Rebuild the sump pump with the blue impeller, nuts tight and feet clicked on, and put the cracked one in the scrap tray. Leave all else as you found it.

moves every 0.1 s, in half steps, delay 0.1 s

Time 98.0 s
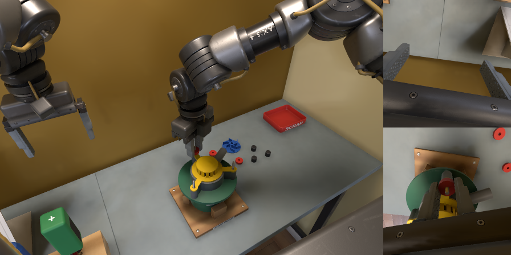C540 R497622367500600500555500583023e557528356 L427589344500600500409500459110e432516281

R500500500500370500500e502502501
R500500500500374500500e501502503
R500500500500372500500e499502502
R500500500500372500500e499498497
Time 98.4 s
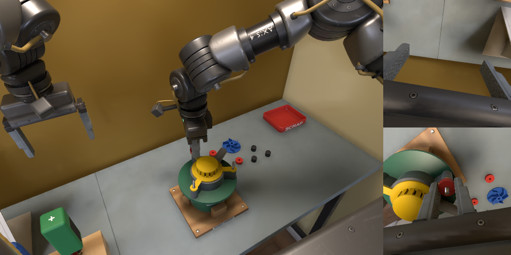C540 R497622367500600500472500596023e557528356 L427589344500600500409500459110e432517281

R500500500498372499500e498500499
R500500500498372499500e499502502
R500500500498372499500
R500500500498380499500
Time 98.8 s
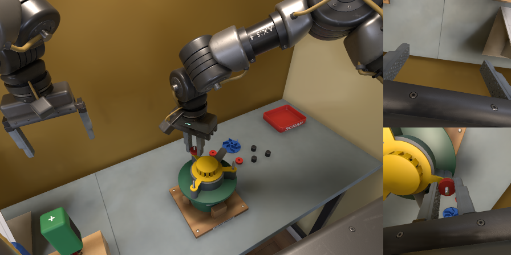C540 R497622367500600500409500541023e557527356 L427589344500600500409500459110e432516281

R500500500500420500500
R500500500500466500500
hold
hold
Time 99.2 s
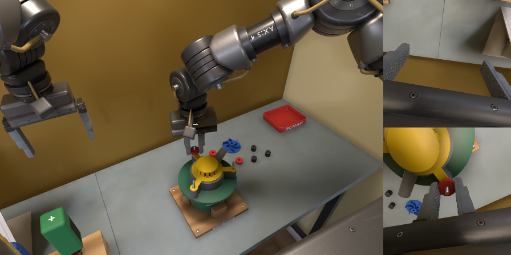C540 R497622367500600500401500484023e557525354 L427589344500600500409500459110e432516281

R500500500500548500510
R500500500500598500508
R500500500500626500500
R501500498500630500500
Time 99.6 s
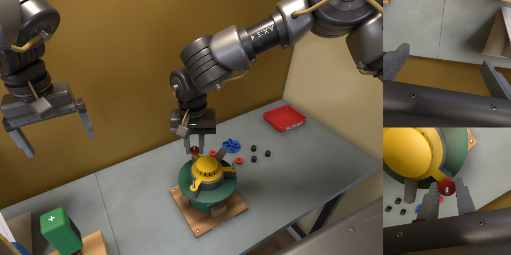C540 R496622367500600500401500513031e557527356 L427589344500600500409500459110e432516281

R503500499500628500500
R502500501500628500500
R500500500500626500500
R500500500500626500500
